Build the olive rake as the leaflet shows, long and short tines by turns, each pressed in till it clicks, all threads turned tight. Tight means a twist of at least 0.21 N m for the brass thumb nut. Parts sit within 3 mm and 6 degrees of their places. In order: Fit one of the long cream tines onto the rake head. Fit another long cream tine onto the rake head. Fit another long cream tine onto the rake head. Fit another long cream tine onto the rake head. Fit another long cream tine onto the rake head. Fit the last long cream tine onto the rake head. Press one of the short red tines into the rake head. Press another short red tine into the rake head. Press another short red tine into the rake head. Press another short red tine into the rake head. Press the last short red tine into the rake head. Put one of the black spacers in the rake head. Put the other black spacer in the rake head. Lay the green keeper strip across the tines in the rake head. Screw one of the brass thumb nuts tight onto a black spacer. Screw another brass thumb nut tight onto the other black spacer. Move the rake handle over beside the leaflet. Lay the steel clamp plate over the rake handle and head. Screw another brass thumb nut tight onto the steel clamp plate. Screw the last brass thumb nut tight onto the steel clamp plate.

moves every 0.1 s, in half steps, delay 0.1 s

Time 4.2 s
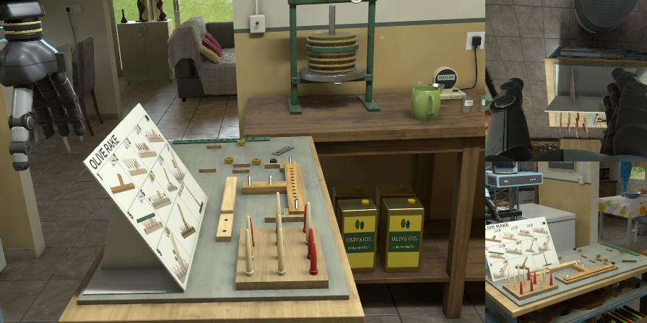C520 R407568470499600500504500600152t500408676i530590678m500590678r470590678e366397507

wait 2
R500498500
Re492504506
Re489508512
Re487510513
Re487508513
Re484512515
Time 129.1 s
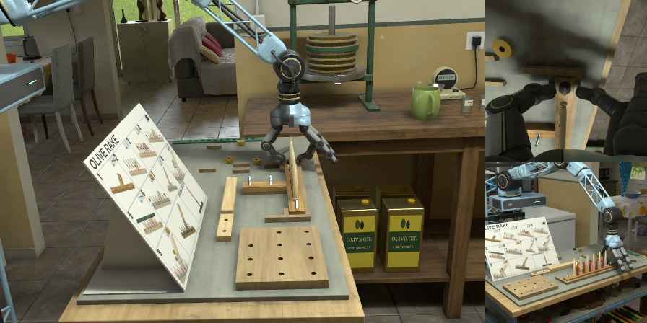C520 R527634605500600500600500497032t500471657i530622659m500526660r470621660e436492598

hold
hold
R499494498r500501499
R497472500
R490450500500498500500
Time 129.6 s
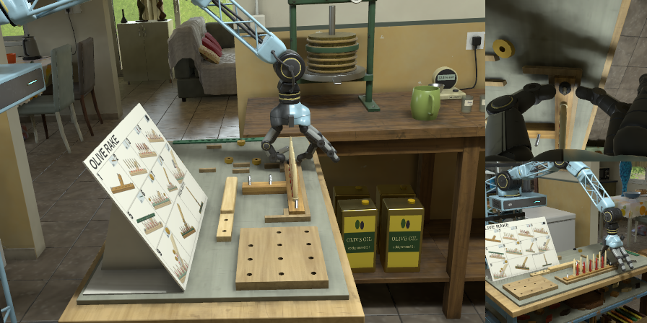C520 R527633605500600500600500497032t500471658i530624657m500526660r470624657e435490598

R453456509500492500500
R417476518500486500500
R397494521500482500500
R390500519500480500500
R388504517498480501500
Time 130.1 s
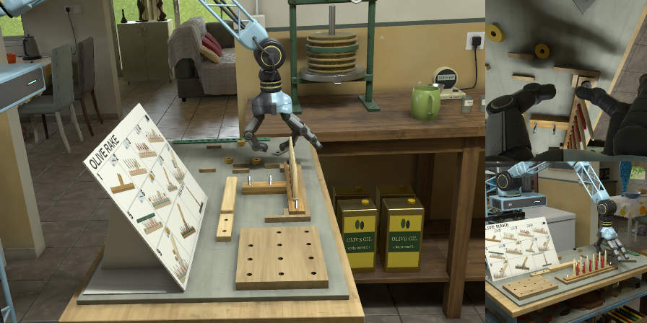C520 R508626608501600500600499508032t500471658i530624657m500526660r470624657e426471600

R388502520500482503500
R391502523500482503500
R391504520500480503500
R390504519500480503500
R389504522498480501500
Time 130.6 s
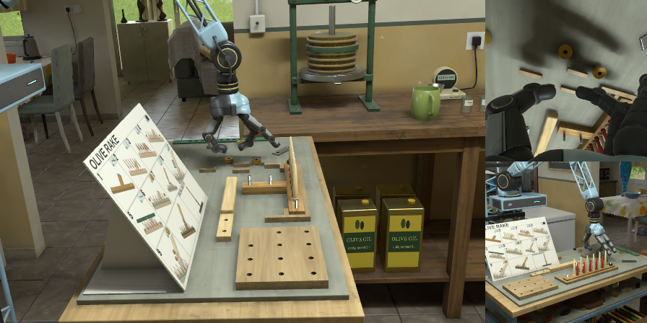C520 R478627614501600500596499527032t500471658i530624657m500526660r470624657e417457602

R389504522498482501500
R389504522500482503500
R391504520500480503500
R391504520500480503500
R392502522501482502500
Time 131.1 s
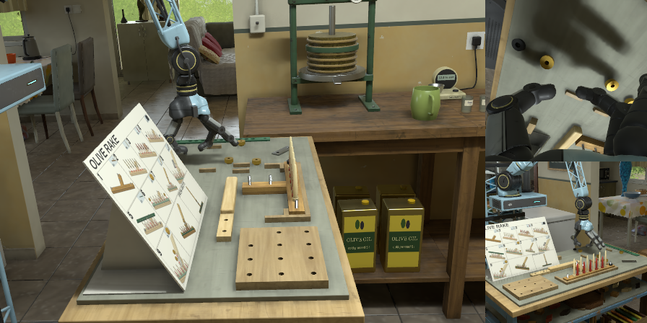C520 R448627619501600500590499544032t500471658i530624657m500526660r470624657e408449607

R401502517500484500500
R423502513498486501500
R446504510500490503500
R474502506
hold
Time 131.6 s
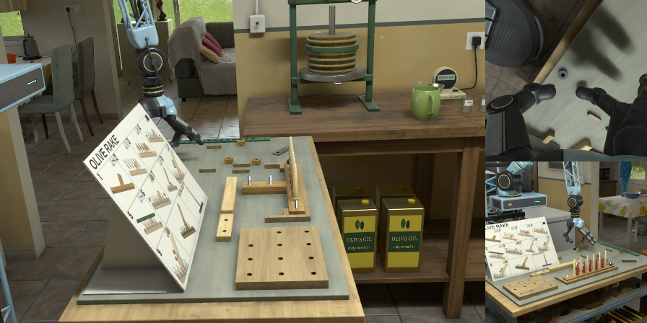C520 R427628623500600500583500555032t500471658i530624657m500526660r470624657e402446611

hold
hold
R498520501
R498540504
R500546503
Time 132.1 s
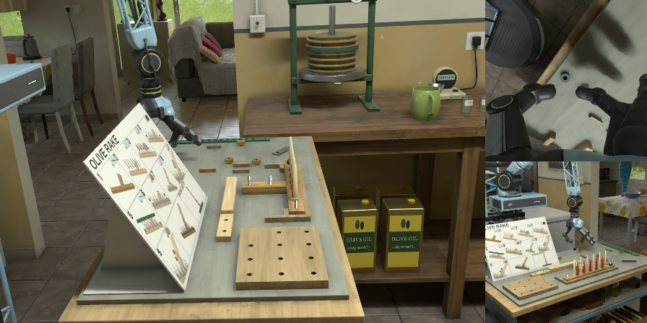C520 R427631624500600500583500555032t500471658i530624657m500526660r470624657e405449613

R500540500
R499528498
R500520500
hold
hold
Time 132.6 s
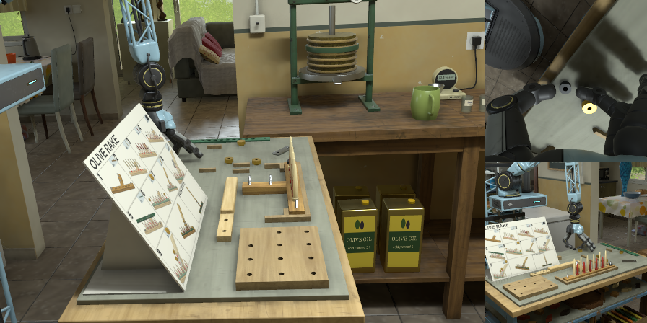C520 R427639624500600500583500555032t500471658i530624657m500526660r470624657e409456615

Rt500502500m500499500
Rt500505500m500496500
hold
Rt500504500m500496500
Rt500503500m500496500
